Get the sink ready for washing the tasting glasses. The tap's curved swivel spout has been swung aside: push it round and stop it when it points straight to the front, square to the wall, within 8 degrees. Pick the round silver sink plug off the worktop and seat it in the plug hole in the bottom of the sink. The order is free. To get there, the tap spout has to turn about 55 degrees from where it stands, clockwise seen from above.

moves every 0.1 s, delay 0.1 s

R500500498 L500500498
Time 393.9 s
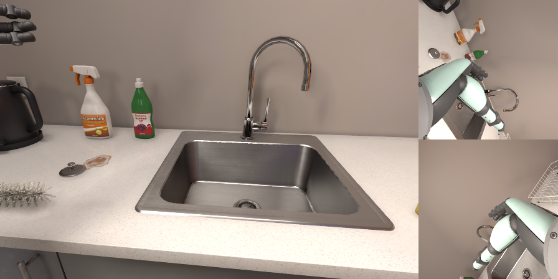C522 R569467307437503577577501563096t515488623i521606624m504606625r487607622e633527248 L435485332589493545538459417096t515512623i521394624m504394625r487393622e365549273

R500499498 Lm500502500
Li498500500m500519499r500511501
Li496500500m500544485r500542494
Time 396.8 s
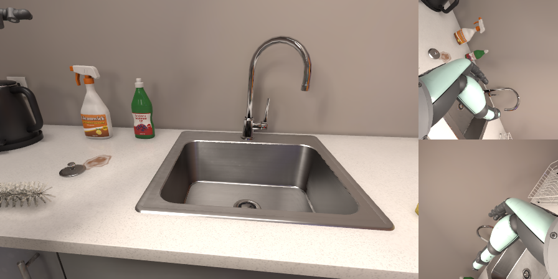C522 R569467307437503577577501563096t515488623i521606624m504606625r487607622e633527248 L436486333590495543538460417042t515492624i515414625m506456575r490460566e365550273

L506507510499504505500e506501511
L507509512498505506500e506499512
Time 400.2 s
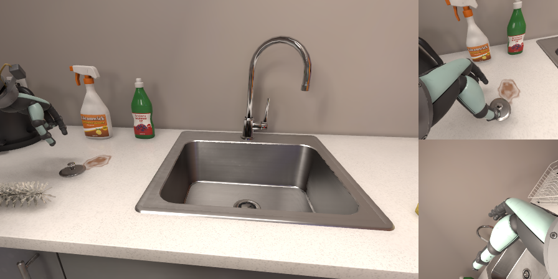C522 R569467307437503577577501563096t515488623i521606624m504606625r487607622e633527248 L397555393534594504517498401042t515492624i515414625m506456575r490460566e377520282

L491499497e510500512
L496499497500500501500
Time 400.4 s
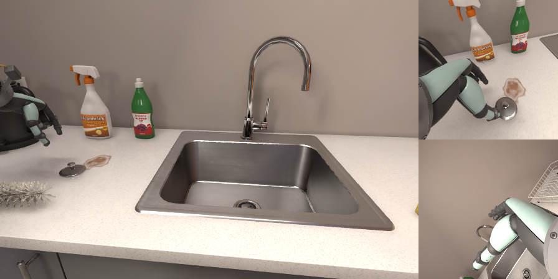C522 R569467307437503577577501563096t515488623i521606624m504606625r487607622e633527248 L393555393532595505517500401042t515492624i515414625m506456575r490460566e377519282

hold
hold
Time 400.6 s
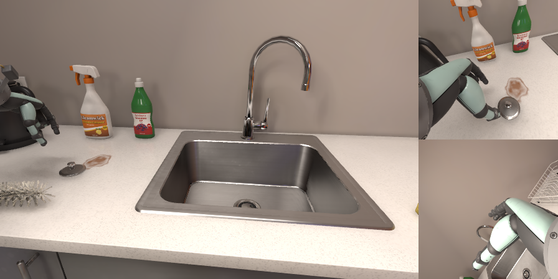C522 R569467307437503577577501563096t515488623i521606624m504606625r487607622e633527249 L392555393531595505517500401042t515492624i515414625m506456575r490460566e377519281

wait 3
L501500497
hold
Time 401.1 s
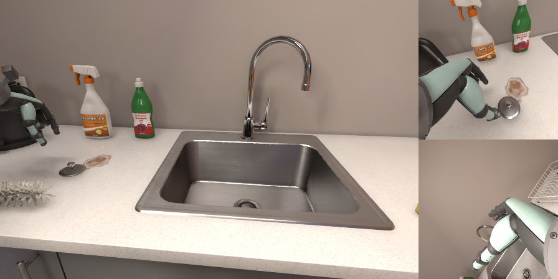C522 R569467307437503577577501563096t515488623i521606624m504606625r487607622e633527249 L392555393531595505517500401042t515492624i515414625m506456575r490460566e377519282

hold
hold
L505506498500502500500t500496500i500504500
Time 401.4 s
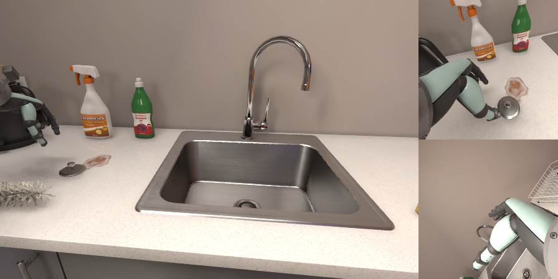C522 R569467307437503577577501563096t515488623i521606624m504606625r487607622e633527249 L392555393531595505517500401042t515492624i515414625m506456575r490460566e377519281

L509515499500505500500t500494500i500506500e507514516
L511522500500506500500
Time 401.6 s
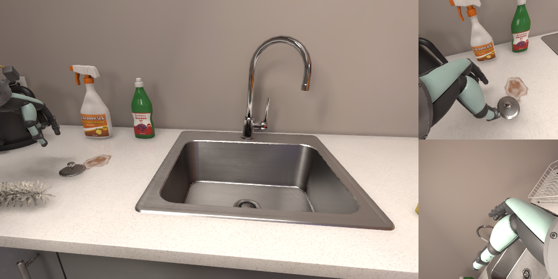C522 R569467307437503577577501563096t515488623i521606624m504606625r487607622e633527249 L393556393531595505515500401042t515492624i515414625m506456575r490460566e377519282

L512526500500507500500t500496500i500505500
L512525500501507500500t500497500i500505500
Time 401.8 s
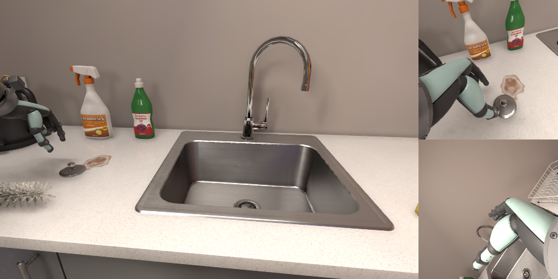C522 R569467307437503577577501563096t515488623i521606624m504606625r487607622e633527248 L396561393531595503511500401035t515488624i515419625m506456575r490460566e377523283

L511522499501506500500t500497500i500505500
L508520499500504500500t500497500i500505500
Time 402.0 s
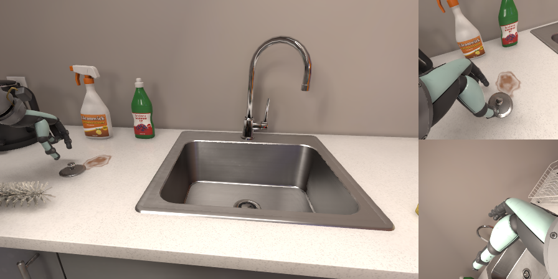C522 R569467307437503577577501563096t515488623i521606624m504606625r487607622e633527248 L398567394531595502505500400032t515486624i515422625m506456575r490460566e376526284

L505517499t500496500i500505500
L503514498t500496500i500504500
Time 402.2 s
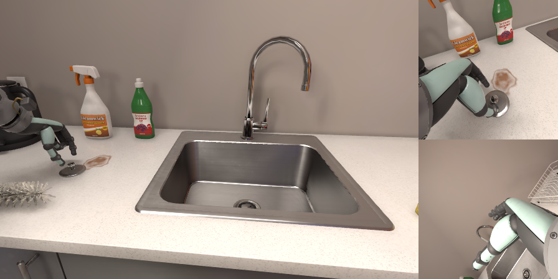C522 R569467307437503577577501563096t515488623i521606624m504606625r487607622e633527248 L400572394531595500502500400029t515484624i515424625m506456575r490460566e376528285

L502510497t500496500i500504500
L502505497t500496500i500504500
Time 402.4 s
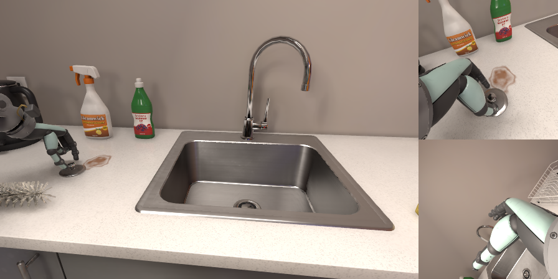C522 R569467307437503577577501563096t515488623i521606624m504606625r487607622e633527248 L401575394531595500502500400025t515482624i515427625m506456575r490460566e376529285

Lt500496500i500504500
Lt500496500i500504500
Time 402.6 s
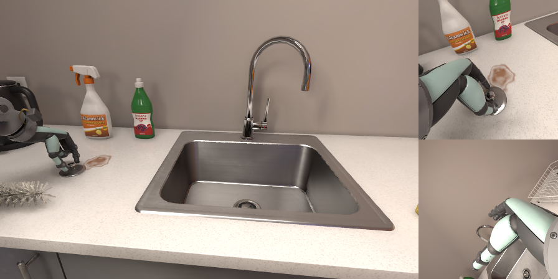C522 R569467307437503577577501563096t515488623i521606624m504606625r487607622e633527248 L401577394531595500502500400022t515480624i515429625m506456575r490460566e376530285

Lt500496500i500504500
Lt500496500i500504500
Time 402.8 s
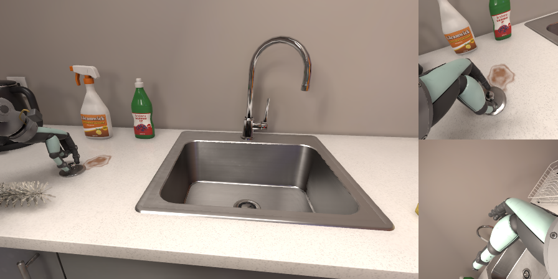C522 R569467307437503577577501563096t515488623i521606624m504606625r487607622e633527248 L401577394531595500502500400019t515477624i516431625m506456575r490460566e376530285

Lt500496500i500504500
Lt500496500i500505500
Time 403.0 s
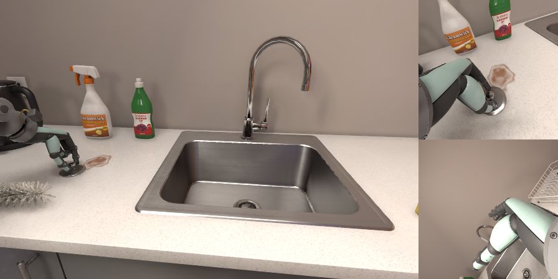C522 R569467307437503577577501563096t515488623i521606624m504606625r487607622e633527248 L401577394531595500502500400015t515475624i516433625m506456575r490460566e376530285

Lt500496500i500505500
Lt500496500i500505500
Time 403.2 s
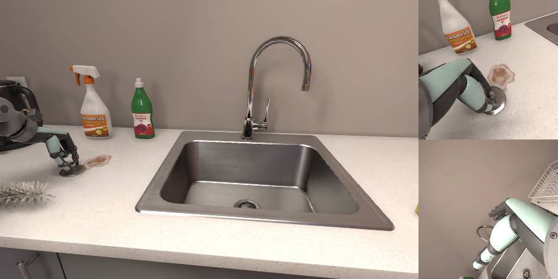C522 R569467307437503577577501563096t515488623i521606624m504606625r487607622e633527248 L401577394531595500502500400012t516473624i516436625m506456575r490460566e376530285

Lt499495500i500505500
Lt500497499i500504499m500500499
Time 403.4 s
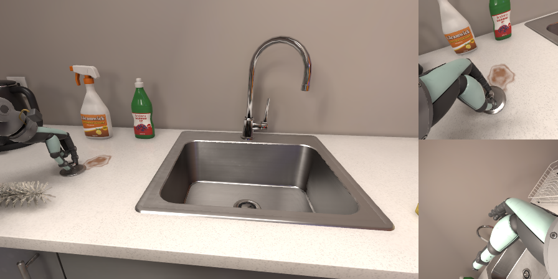C522 R569467307437503577577501563096t515488623i521606624m504606625r487607622e633527248 L401577394531595500502500400009t516472625i516438626m506456575r490460566e376530285

Lt500491498i501509497m500500497r500500498
Lt501486495i502514494r500500497
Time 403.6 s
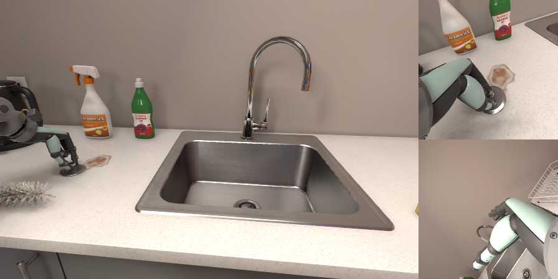C522 R569467307437503577577501563096t515488623i521606624m504606625r487607622e633527248 L401577394531595500502500400008t515471625i515439626m506456575r490460566e376530285

Lt501485496m500500497
L500497497t501483495i502514495m500500497r500500497
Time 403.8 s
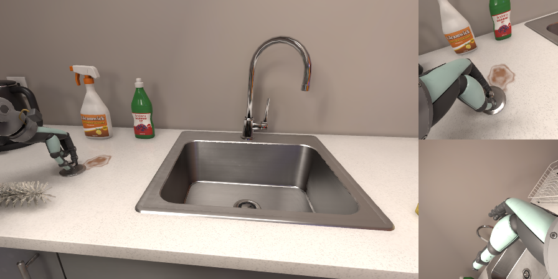C522 R569467307437503577577501563096t515488623i521606624m504606625r487607622e633527248 L401577394531595500502500400008t515471624i516440625m506456573r490460565e376530285

L500489497m500500497r500500497
L501479497m500500497
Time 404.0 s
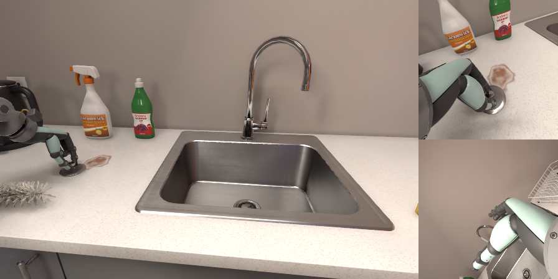C522 R569467307437503577577501563096t515488623i521606624m504606625r487607622e633527248 L401577394531595500502500400007t515470624i516441625m506456571r490460563e376530285

L505469495m500500497r500500497e512488509
L511465490e511484506
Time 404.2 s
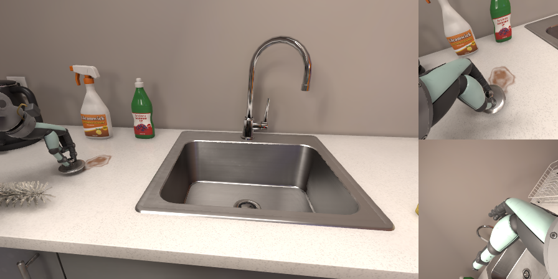C522 R569467307437503577577501563096t515488623i521606624m504606625r487607622e633527248 L401573394531595500502500400006t515470624i516440625m506456569r490460561e376528285

L522469482500501501500m500500497r500499497
L532479475500502501500
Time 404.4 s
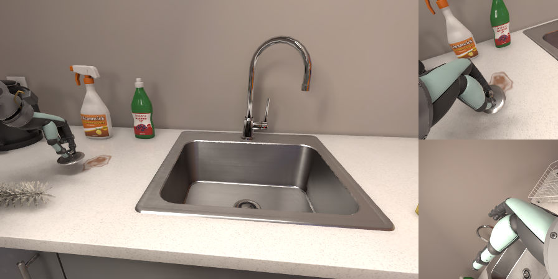C522 R569467307437503577577501563096t515488623i521606624m504606625r487607622e633527248 L404565393531595501502500400007t515470624i516440625m506456568r490460559e377524283

L538489471500502500500m500500497r500499498e498497496
L540496468500502500500e497501497
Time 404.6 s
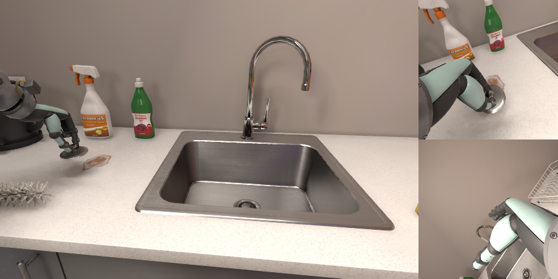C522 R569467307437503577577501563096t515488623i521606624m504606625r487607622e633527249 L410560388530595500500500400007t515470624i516440625m506455566r490459558e375522280

L542499468500502499500t502485495m500500497r500499498e500499500
L543499468500502499500e503495501
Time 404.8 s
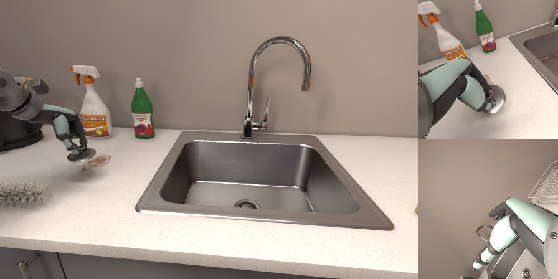C522 R569467307437503577577501563096t515488623i521606624m504606625r487607622e633527248 L419560381530595500499501400007t515470624i516440625m506455565r490458557e373522277

L542499468500502500500e505493503
L542498467500503500500e507492506
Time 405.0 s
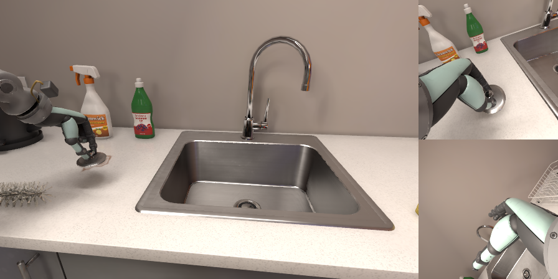C522 R569467307437503577577501563096t515488623i521606624m504606625r487607622e633527248 L429560374531595500498501400006t515469624i516440625m506455563r490458556e372521275

L542498468499503500500e509490508
L542499468499502500500e511489510
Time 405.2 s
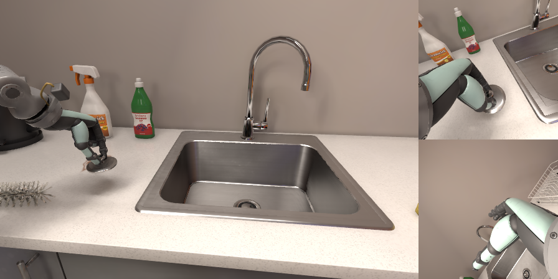C522 R569467307437503577577501563096t515488623i521606624m504606625r487607622e633527249 L438560367530595500496501400006t515469624i516440625m506455563r490458556e371520274

L543499468500502500500e513488511
L543498468500503499500e515486512
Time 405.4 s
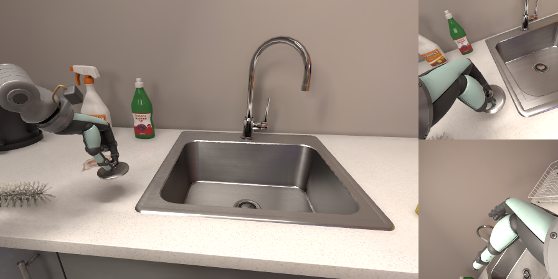C522 R569467307437503577577501563096t515488623i521606624m504606625r487607622e633527248 L447560360530595499494500400006t515469624i516440625m506455563r490458556e372518274

L542498468
L541500468500502500500
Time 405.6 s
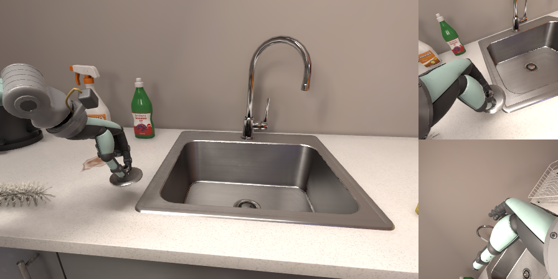C522 R569467307437503577577501563096t515488623i521606624m504606625r487607622e633527248 L457559353530595498492501400006t515469624i516440625m506455563r490458556e374515275

L539505470500502500500
L534512474500502500500e521489518
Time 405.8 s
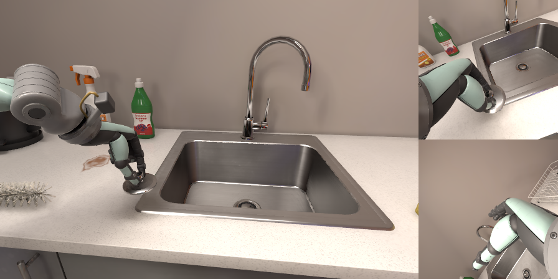C522 R569467307437503577577501563096t515488623i521606624m504606625r487607622e633527249 L466560347530595498491501400006t515469624i516440625m506455563r490458556e377512276

L522523483e517496518
L511530491e511506518
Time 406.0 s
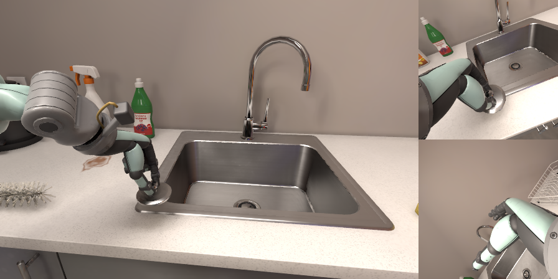C522 R569467307437503577577501563096t515488623i521606624m504606625r487607622e633527249 L473562341530595498490501401006t515469624i516440625m506455563r490458556e381509279

L503530496e507511516
L500524498e505511513
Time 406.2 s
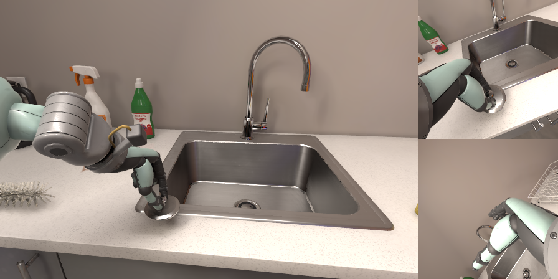C522 R569467307437503577577501563096t515488623i521606624m504606625r487607622e633527249 L476569339530595498489501401006t515469624i516440625m506455563r490458556e382510282

L499516499e505508511
L499511498
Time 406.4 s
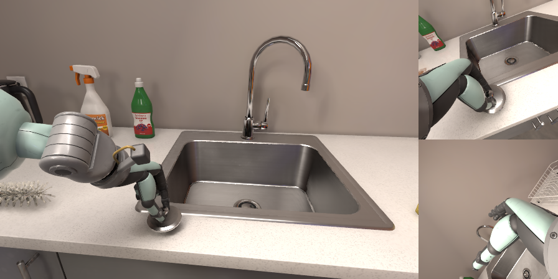C522 R569467307437503577577501563096t515488623i521606624m504606625r487607622e633527248 L477575339530595497489501401006t515469624i516440625m506455563r490458556e383511283

L500505498
hold
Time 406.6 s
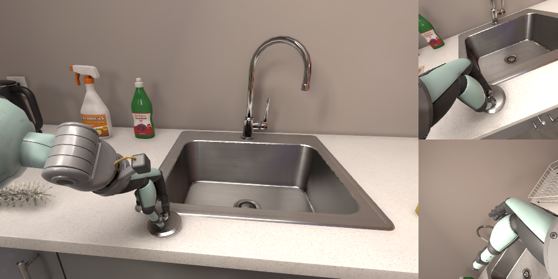C522 R569467307437503577577501563096t515488623i521606624m504606625r487607622e633527248 L476577339530595497489501401006t516469624i516440625m506455563r490458556e383513284

hold
hold
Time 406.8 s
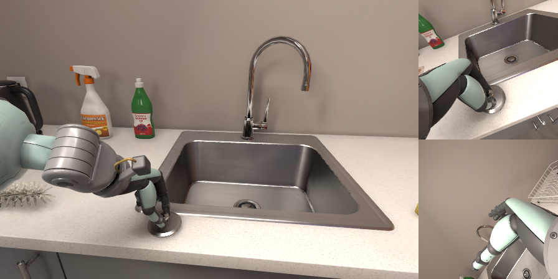C522 R569467307437503577577501563096t515488623i521606624m504606625r487607622e633527249 L476577339530595498489501401006t516469624i516440625m506455563r490458556e383513284

Rm500499500
Ri498500500m500485500r500492501
Ri496500500m500453485r500462496
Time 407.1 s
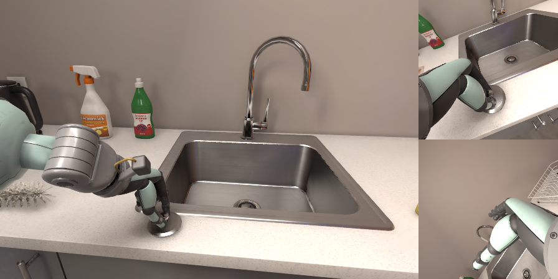C522 R569467307437503577577501563096t515488623i521606624m504606625r487607622e633527249 L476577339530595498489501401006t516469624i516440625m506455563r490458556e383513284

Ri495500500m501444465r502437471
Rm502456453r502445450
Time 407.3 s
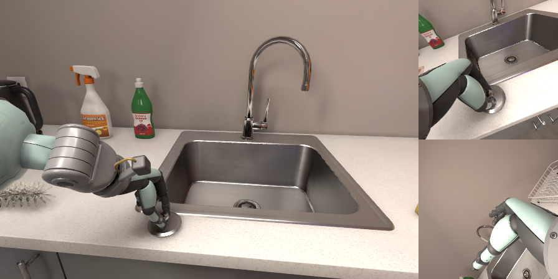C522 R569467307437503577577501563087t515488623i518605624m504574620r487583622e633527249 L476577339530595498489501401006t516469624i516440625m506455563r490458556e383513284

Ri498500500m502481463r503470453
Rr501494471
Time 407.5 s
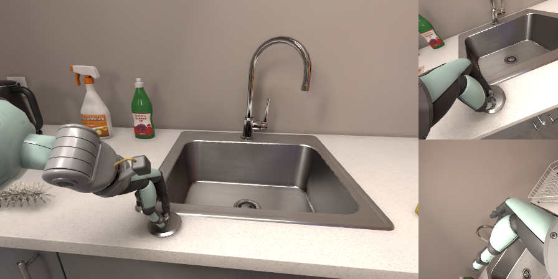C522 R569467307437503577577501563072t515488623i516604624m505546586r489541585e633527249 L476577339530595498489501401006t516469624i516440625m506455563r490458556e383513284

Rr500500490
Rm500500498r500501495
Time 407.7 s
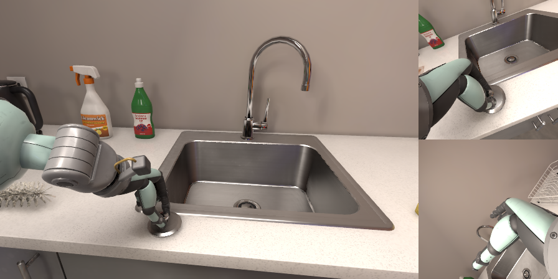C522 R569467307437503577577501563072t515488623i516605624m506544575r490539569e633527249 L476577339530595498489501401006t516469624i516440625m506455563r490458556e383513284

Rm500500499 L500499499500500500500
hold
hold
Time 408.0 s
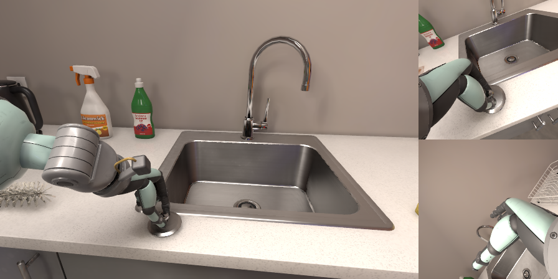C522 R569467307437503577577501563072t515488623i516605624m506544574r490540566e633527249 L476577339530595498489501401006t516469624i516440625m506455563r490458556e383513284

hold
R491507502499498496500t500503501i500498501 L500501498t500491498i501509497
R481516506497495492500t500506501i499494501 Lt500499500i500502500
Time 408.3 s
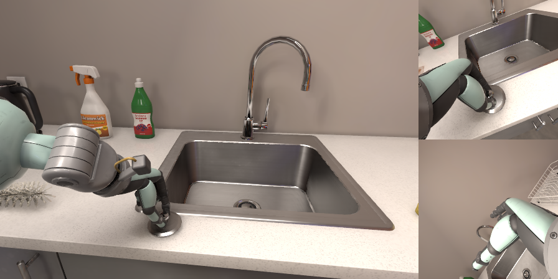C522 R569467307437503577577501563072t515488623i516605624m506544574r490540566e633527249 L476577339530595498489501401006t516469624i516440625m506455563r490458556e383513284

R473523509495493489500t500509501i499491501 L499501498499500500500t500501500i500499500
R469528511494491486500t500510501i500490501 L499499498
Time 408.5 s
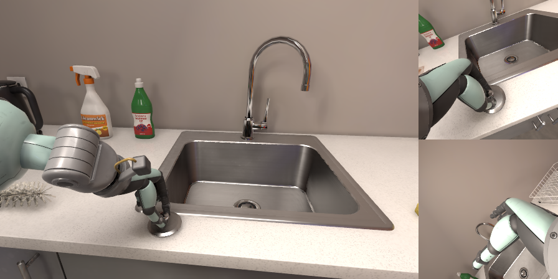C522 R565471308434508575575497566068t515490624i515603625m506544574r490540566e632528250 L476577339530595498489501401007t516470624i516440625m506455563r490458556e383513284

R467529512495490485500t500510500i500490500 L500491498t500501500i500499500
R467529511495491486500t500511500i500490500 L499479499i500499500
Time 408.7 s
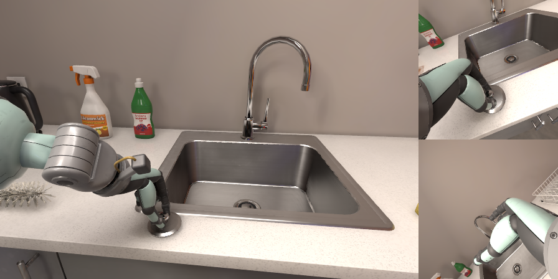C522 R558478311431519570570493571058t515497624i515596625m506544574r490540566e631528253 L476577339530595497489500401009t516471624i516439625m506455563r490458556e382513284

R467530511494491486500t500511500i500489500 L496466500t500504500i499496500
R467529511494491485500t500504500i500495500 L491459500500500499500t500509500i499490500m500500502r500501504e499490491
